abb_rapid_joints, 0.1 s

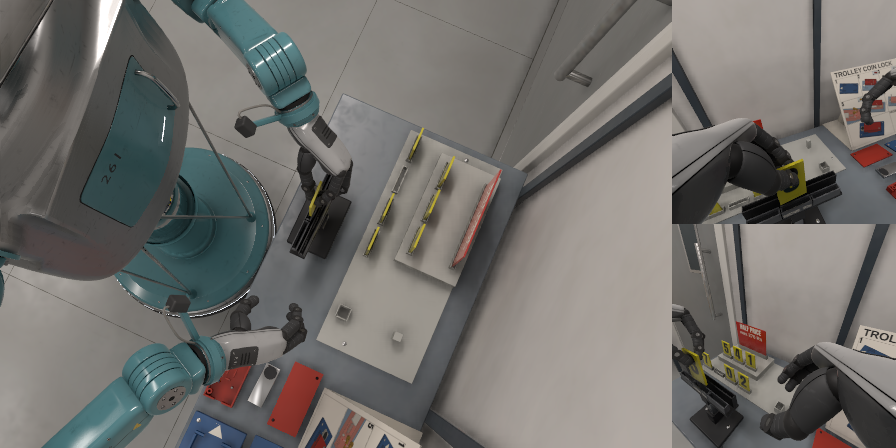R joints 19 67 -44 137 34 -45 80, 358 -154 1053, -2 58 -81, 100 2 0, 45, tips 15 17 125, 21 77 125, 4 76 125. L joints 8 16 -28 131 22 -78 45, 370 32 1045, -5 -54 -84, -99 12 -2, 0, tips 15 -41 125, 22 -55 125, 4 -55 125. Torso joints 444. Base. Camera 450 -173 2100, -3 16 -99, 96 28 1
T_ROB_R: MoveAbsJ [19.1,66.6,-44.1,137.2,34.3,-44.7,79.7], vmax, fine, tool0;
T_ROB_R: g_MoveTo 44.7;
T_ROB_R: Set_thumb [15.2,16.7,124.5];
T_ROB_R: Set_index [21.0,76.8,125.0];
T_ROB_R: Set_middle [3.7,76.0,125.4];
T_ROB_L: MoveAbsJ [7.9,15.7,-28.1,131.2,21.7,-78.1,45.0], vmax, fine, tool0;
T_ROB_L: g_MoveTo 0.0;
T_ROB_L: Set_thumb [15.1,-40.9,124.6];
T_ROB_L: Set_index [21.5,-55.3,125.1];
T_ROB_L: Set_middle [3.6,-55.1,125.5];
Set_torso [443.9];
Set_base [0.0,0.0,0.0];

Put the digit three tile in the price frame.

T_ROB_R: Set_thumb [15.3,16.6,124.5];
T_ROB_L: MoveAbsJ [7.0,15.8,-28.5,130.4,21.3,-76.6,44.6], vmax, fine, tool0;
T_ROB_L: Set_thumb [16.2,-52.8,120.3];
T_ROB_L: Set_index [20.8,-47.5,122.2];
T_ROB_L: Set_middle [4.1,-51.2,123.9];
Set_base [-0.1,-0.1,0.0];
